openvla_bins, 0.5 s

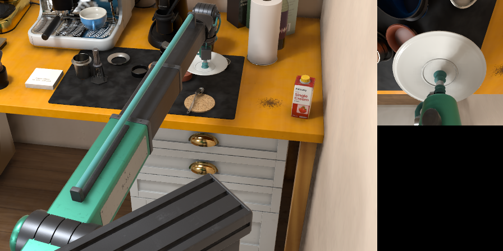R 54 -189 1804, 1 79 61, 100 -5 5, 0. Camera 1043, -1 -79 -61

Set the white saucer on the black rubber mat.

36 137 120 128 128 128 0
